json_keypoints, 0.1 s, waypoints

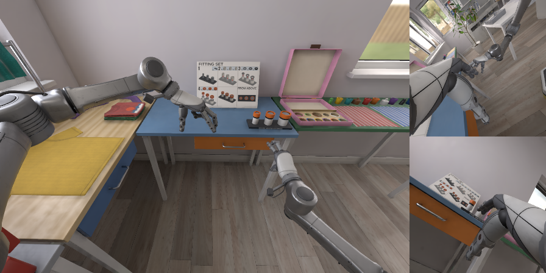R 636 -307 745, 81 0 -59, 59 -1 81, 104, tips 9 -10 133, 26 113 135, 7 113 136, -10 44 71. L 596 28 933, -1 -14 -99, 9 99 -14, 104, tips 9 10 133, 26 -112 135, 7 -112 136, -11 -44 72. Base. Head 0 38. Camera 141 -1 1256, 79 0 -62, 0 -100 0
{"right": {"points": [539.4, -306.4, 816.3, 599.7, -306.3, 695.5, 672.8, -307.1, 795.3], "thumb": [8.7, -10.2, 133.0], "index": [25.9, 112.6, 134.7], "middle": [7.0, 112.5, 135.5], "ring": [-10.5, 43.5, 71.2]}, "left": {"points": [597.6, 44.4, 1051.6, 601.7, 88.7, 924.1, 590.5, -33.3, 941.5], "thumb": [8.7, 10.3, 132.9], "index": [25.5, -112.5, 134.8], "middle": [7.1, -112.0, 135.7], "ring": [-10.8, -43.5, 71.7]}, "base": [0.0, 0.0, 0.000], "head": [0.001, 0.663]}

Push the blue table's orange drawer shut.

{"right": {"points": [513.5, -312.5, 832.2, 571.5, -312.7, 710.3, 646.4, -313.9, 808.8], "thumb": [9.1, -10.4, 133.0], "index": [25.8, 112.0, 134.5], "middle": [6.9, 112.9, 135.5], "ring": [-10.6, 43.1, 70.7]}, "left": {"points": [598.1, 43.7, 1051.3, 602.2, 88.0, 923.8, 591.0, -34.0, 941.1], "thumb": [8.3, 9.8, 133.4], "index": [25.5, -112.7, 134.8], "middle": [7.1, -112.2, 135.7], "ring": [-10.8, -43.6, 71.3]}, "base": [0.4, 0.0, 0.001], "head": [-0.009, 0.669]}
